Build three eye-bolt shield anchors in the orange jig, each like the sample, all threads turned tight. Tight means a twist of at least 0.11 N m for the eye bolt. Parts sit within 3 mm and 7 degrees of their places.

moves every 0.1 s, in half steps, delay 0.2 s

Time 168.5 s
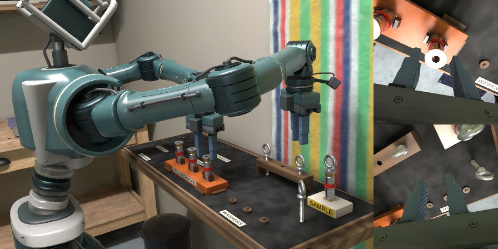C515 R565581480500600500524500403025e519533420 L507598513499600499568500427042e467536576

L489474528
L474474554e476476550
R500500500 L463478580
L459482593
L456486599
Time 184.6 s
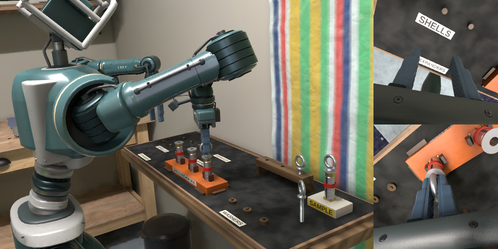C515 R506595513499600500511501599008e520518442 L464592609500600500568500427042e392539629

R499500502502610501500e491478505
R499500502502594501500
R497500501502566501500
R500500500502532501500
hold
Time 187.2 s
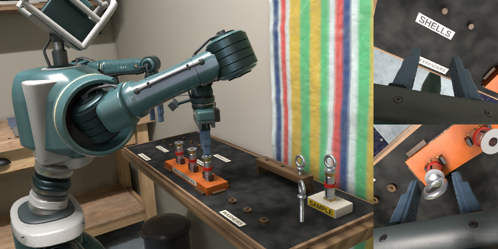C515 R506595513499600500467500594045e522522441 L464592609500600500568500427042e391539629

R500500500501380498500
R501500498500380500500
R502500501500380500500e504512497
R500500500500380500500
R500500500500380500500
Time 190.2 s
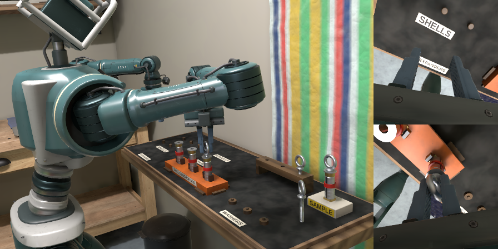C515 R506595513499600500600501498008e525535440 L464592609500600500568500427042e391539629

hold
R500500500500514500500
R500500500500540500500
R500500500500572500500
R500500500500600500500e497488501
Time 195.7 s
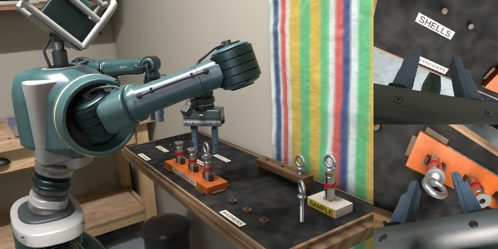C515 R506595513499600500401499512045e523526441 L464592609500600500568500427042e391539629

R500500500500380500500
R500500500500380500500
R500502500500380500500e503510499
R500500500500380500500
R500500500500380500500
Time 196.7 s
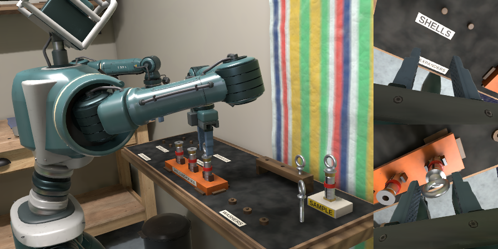C515 R506595513499600500551501414045e524533440 L464592609500600500568500427042e391539629

R500500500500382500500e501508503
R500502500498402499500
R502500501498426499500
R500500500500458500500
R500500500
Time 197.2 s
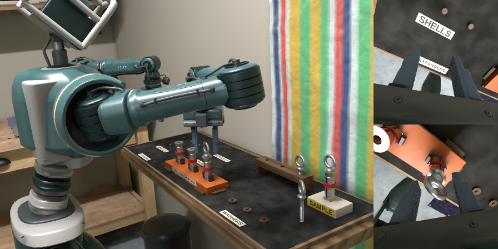C515 R506595513499600500600501495045e525536440 L464592609500600500568500427042e391539629

hold
hold
R500500500500502500462
hold
R500500500500500500500
hold
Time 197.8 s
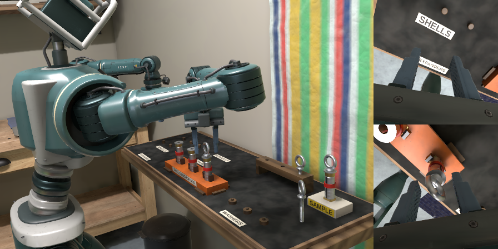C515 R506595513499600500600501497036e525536440 L464592609500600500568500427042e391539629

hold
hold
hold
hold
R500500500500514500500
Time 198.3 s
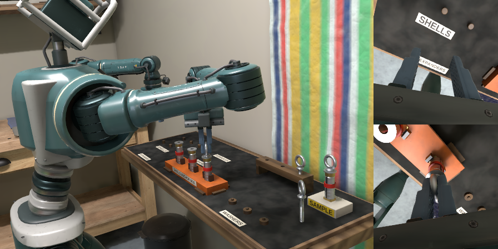C515 R506595513499600500600501498008e525536440 L464592609500600500568500427042e391539629

R500500500500540500500e498492504
R500500500500572500500
R500500500500598500500
R500500500500614500500e497488501
R500500500500620500500
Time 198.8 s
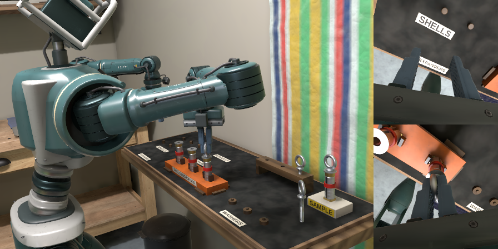C515 R506595513499600500592501460008e525535440 L464592609500600500568500427042e391539629

R500500500500620500500
R500500500500620500500e498488499
R497500501500620500500
R497500501500620500500
R500500500502620501500e496486498
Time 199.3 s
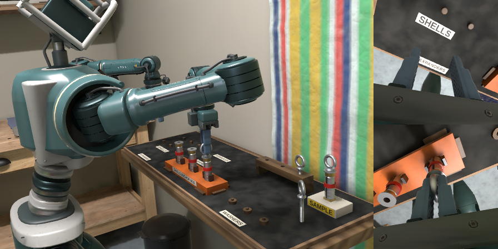C515 R506595513499600499506499400008e524531440 L464592609500600500568500427042e392539629

R500500500502620501500
R499500502500620500500
R499500502500622500500e496486503
R499500502502622501500
R499500502502620501500
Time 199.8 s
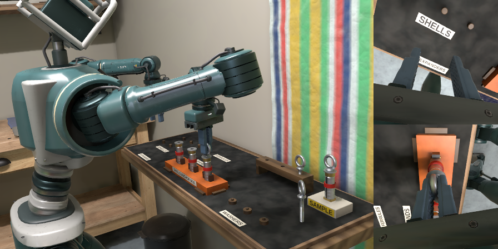C515 R506595513499600499413499451008e523528441 L464592609500600500568500427042e392539629

R499500502500620500500e496482498
R499500502500620500500
R499500502501620498500
R499500502503620499500
R499500502502620501500e493480501
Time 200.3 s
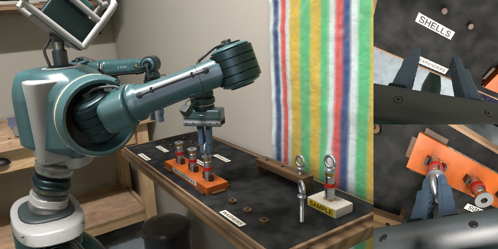C515 R506595513499600499418500557008e522524441 L464592609500600500568500427042e391539629

R499500502502620501500
R499500502500620500500
R499500502502620501500
R499500502502620501500e493482501
R499500502502620501500
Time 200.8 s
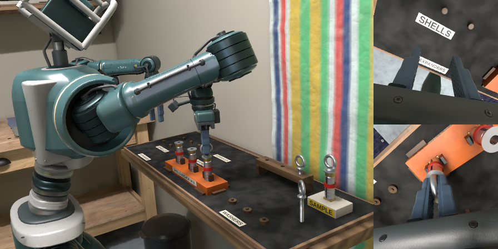C515 R506595513500600499515501599008e521520442 L464592609500600500568500427042e391539629

R499500502502610501500
R499500502502588501500
R499500502502558501500e495486502
R499500502502526501500
hold
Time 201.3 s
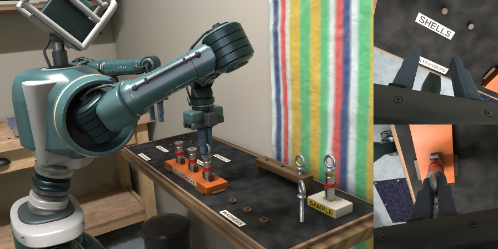C515 R506595513500600500589500546008e519515443 L464592609500600500568500427042e391539629

hold
hold
R500500500500500500537
hold
hold
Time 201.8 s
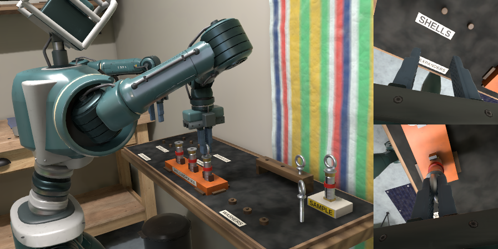C515 R506595513500600500592500540013e519515443 L464592609500600500568500427042e392539629

R500500500
hold
hold
hold
hold
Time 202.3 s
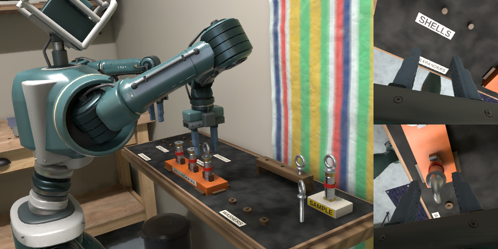C515 R506595513500600500592500540045e519515443 L464592609500600500568500427042e391539629

R500500500500484500500
R500500500500458500500
R500500500500428500500
R501500498500402500500
R501500498500386500500
R500500500500380500500
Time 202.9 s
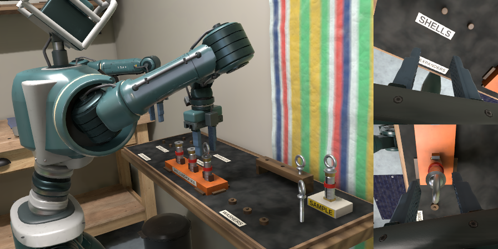C515 R506595513499600500562500579045e520518442 L464592609500600500568500427042e391539629

R500500500500380500500e505514498
R500500500500380500500
R500500500500380500500
R500502500500380500500
R502500501500380500500e504512497
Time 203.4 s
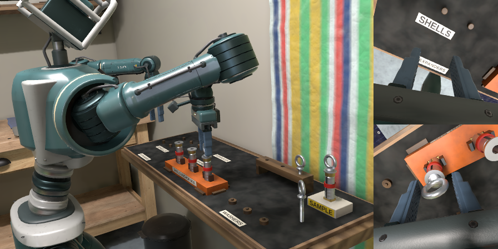C515 R506595513499600500456500590045e522523441 L464592609500600500568500427042e391539629

R500500500500380500500
R500498500500380500500
R501500498500380500500
R501500498500380500500e503512499
R500502500500380500500
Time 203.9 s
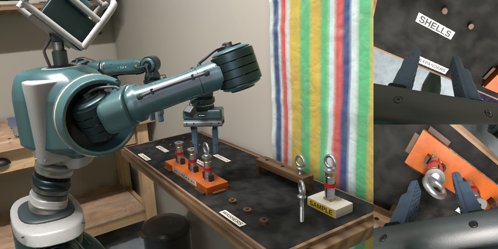C515 R506595513499600500400499501045e523527441 L464592609500600500568500427042e391539629

R500500500500380500500
R500500500500380500500e503510499
R500500500500380500500
R500500500500380500500
R500500500500380500500e502510496
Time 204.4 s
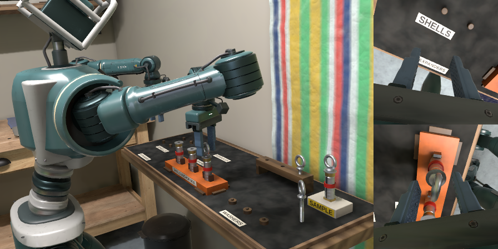C515 R506595513500600500455500411045e524530440 L464592609500600500568500427042e392539629

R500500500500380500500
R500500500500378500500
R500500500500380500500e501508503
R500500500500380500500
R500500500500380500500
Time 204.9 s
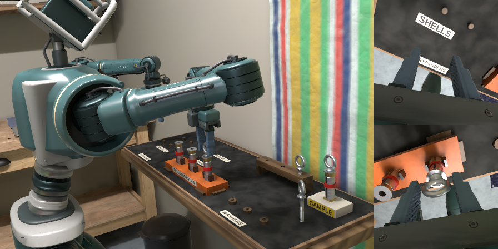C515 R506595513499600500561501420045e524534440 L464592609500600500568500427042e391539629

R500502500498392499500
R500502500498414499500e501502503
R500500500500442500500
R500498500500474500500
hold
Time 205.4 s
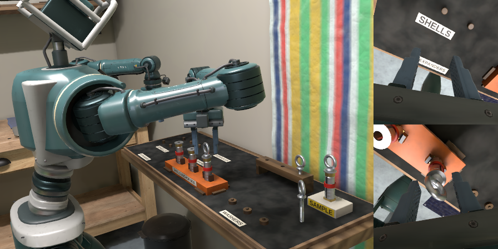C515 R506595513499600500600501497045e525535440 L464592609500600500568500427042e391539629

R500500500500500500500
hold
hold
R500500500500500500462
hold
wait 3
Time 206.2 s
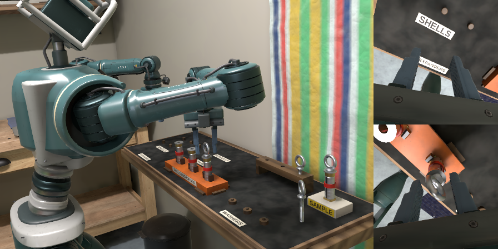C515 R506595513499600500600501498030e525535440 L464592609500600500568500427042e391539629

hold
hold
hold
R500500500500516500500
R500500500500540500500
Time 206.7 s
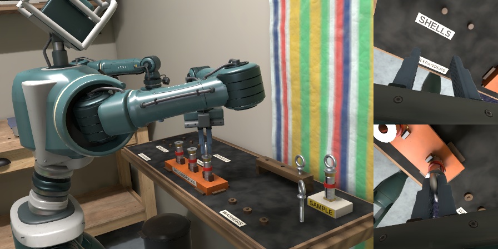C515 R506595513499600500600501498008e525535440 L464592609500600500568500427042e392539629

R500500500500570500500
R500500500500598500500e498490504
R500500500500616500500
R500500500500620500500
R500500500500620500500e497488501
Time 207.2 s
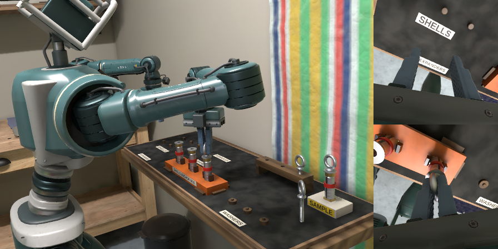C515 R506595513499600500582500442008e525534440 L464592609500600500568500427042e392539629

R500500500500620500500
R500500500500620500500
R500500500500622500500e498488499
R499500502500622500500
R499500502500620500500
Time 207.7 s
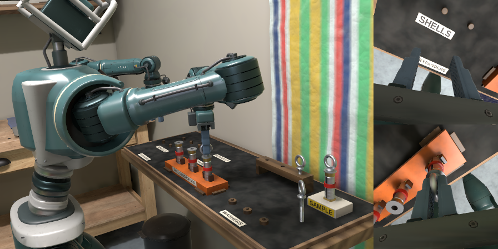C515 R506596513499600500484499401008e524531440 L464592609500600500568500427042e391539629

R500500500502620501500e496486500
R500500500502620501500
R499500502500620500500
R499500502500620500500e496484503
R499500502501620498500
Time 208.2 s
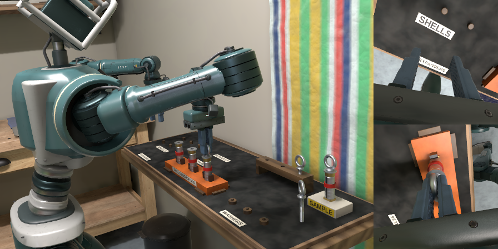C515 R506596513499600500404499471008e523528441 L464592609500600500568500427042e391539629

R499500502501620498500
R499500502502620501500e496486500
R500500500502620501500
R499500502502620501500
R499500502500620500500e494482504
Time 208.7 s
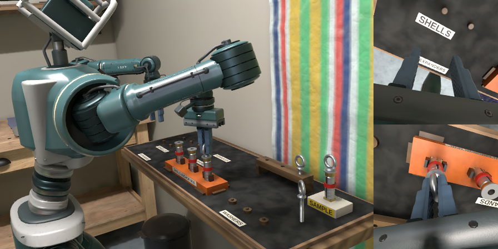C515 R506596513499600500432500573008e522524441 L464592609500600500568500427042e392539629

R499500502500620500500
R499500502500620500500
R499500502502620501500e494484504
R497500501502622501500
R497500501502608501500
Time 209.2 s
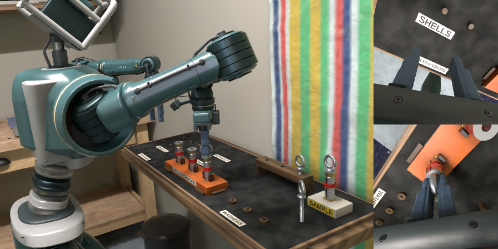C515 R506596513500600499536501593008e521519442 L464592609500600500568500427042e391539629

R499500502500586500500e494482504
R499500502500558500500
hold
R500500500502506501500
hold
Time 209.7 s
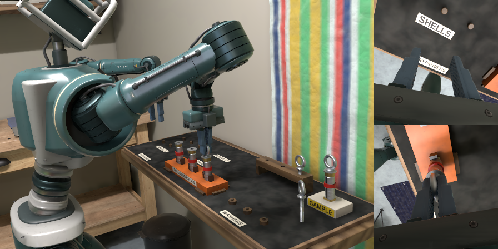C515 R506596513500600499591500541008e519515444 L464592609500600500568500427042e392539629

hold
R499500502502500501537
hold
hold
hold
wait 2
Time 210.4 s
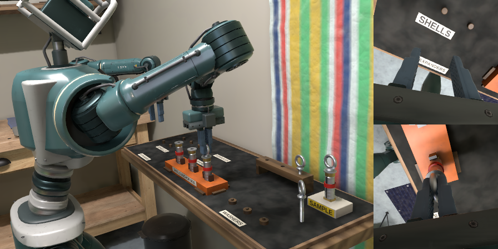C515 R506596513500600500591500541010e519516443 L464592609500600500568500427042e391539629

hold
hold
hold
hold
R501500498500486500500
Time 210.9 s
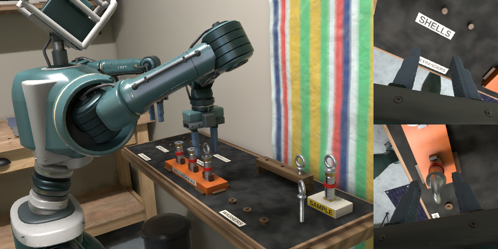C515 R506596513499600500591500541045e519516443 L464592609500600500568500427042e391539629

R501500498500462500500
R500500500498430499500
R500500500498402499500
R500500500500386500500
R500500500500382500500e505516494
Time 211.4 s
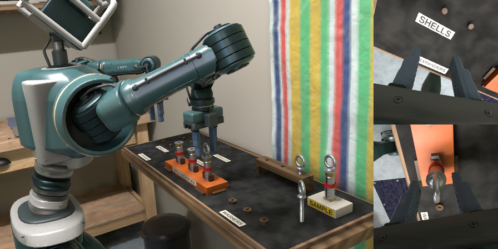C515 R506596513500600500570500571045e520519443 L464592609500600500568500427042e391539629

R500500500500380500500
R500500500500380500500
R502500501500380500500e506514496
R501500498500380500500
R500500500500380500500
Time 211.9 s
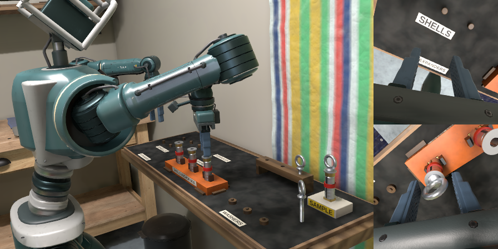C515 R506596513499600500468500595045e522523441 L464592609500600500568500427042e391539629

R500502500500380500500
R500500500500380500500e503512499
R500500500500380500500
R500500500500392500500
R500500500500416500500
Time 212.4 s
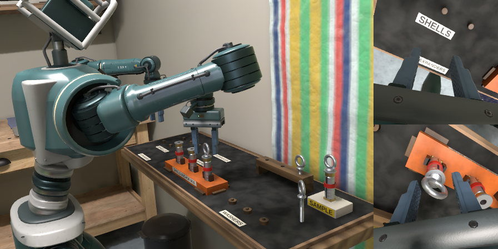C515 R506596513499600500401499513045e523527441 L464592609500600500568500427042e391539629

R500500500500446500500
R501500498500476500500
R500500500500494500500
R500500500
hold
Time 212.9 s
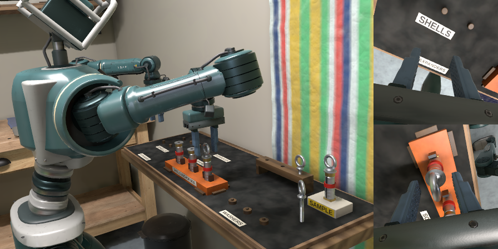C515 R506596513499600500409499459045e524529440 L464592609500600500568500427042e391539629

R500500500500500500462
hold
hold
hold
hold
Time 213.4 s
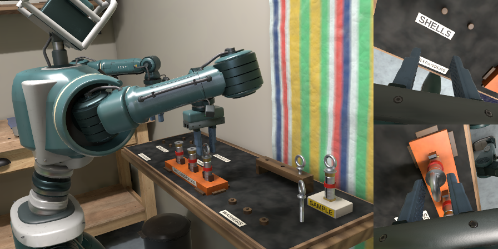C515 R506596513500600500409499459023e524529441 L464592609500600500568500427042e391539629

hold
hold
hold
R500500500500520500500e498492499
R500500500500552500500
R500500500500576500500
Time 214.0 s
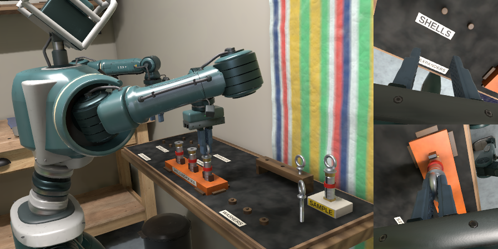C515 R506596513499600500408499460008e523529441 L464592609500600500568500427042e391539629

R500500500500584500500e497488501
R500500500500566500500
R500500500500534500500
hold
hold
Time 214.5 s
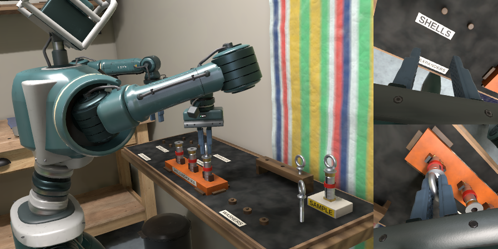C515 R506596513500600500402500518010e523527441 L464592609500600500568500427042e391539629

R500500500500490500500
R500500500500476500500
R500500500500472500500
R500500500500474500500
R500500500500482500500
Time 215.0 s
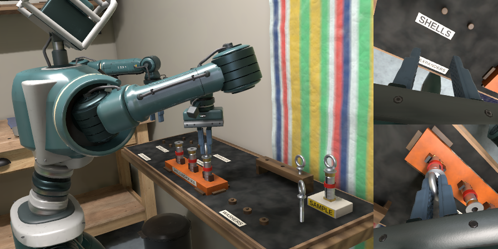C515 R506596513500600500400500507008e523527441 L464592609500600500568500427042e392539629

hold
hold
R500500500500502500518
hold
hold
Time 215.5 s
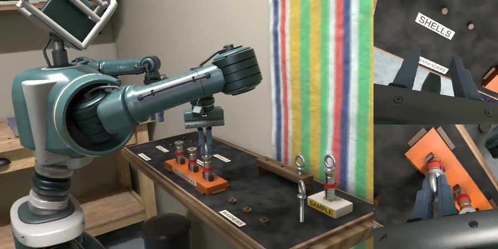C515 R506596513500600500400500497013e523528441 L464592609500600500568500427042e391539629

hold
R500498500
R500486500
R503472499500498500500
R508452497
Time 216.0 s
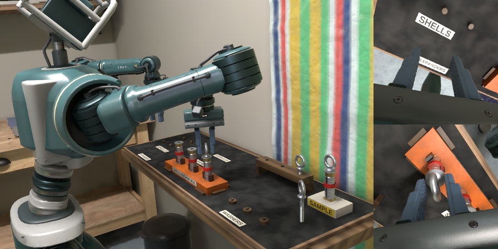C515 R506595513500600500400500497026e523527441 L464592609500600500568500427042e391539629

R521442493500494500500
R554450486500488500500e491486473
R585470477499482502500e493500468
R600484473499478502500
R603494472500476500500
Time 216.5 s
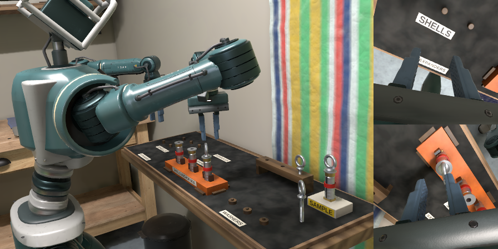C515 R514583511500600500400500490026e521524435 L464592609500600500568500427042e391539629

R603498472500476500500
R603502472500476500500
R601508471498476499500
R600512473499476497500
R599518475501476498500
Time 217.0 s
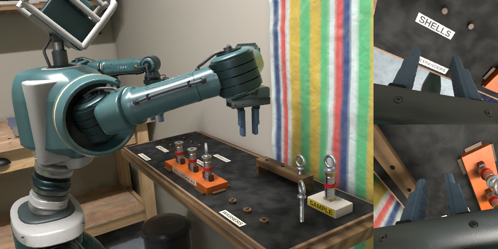C515 R542582504498600500405499469026e522529432 L464592609500600500568500427042e391539629

R595522475500478500500
R579530479500482500500
R559534484501486498500
R535532492499492497500
R517526497499496497500
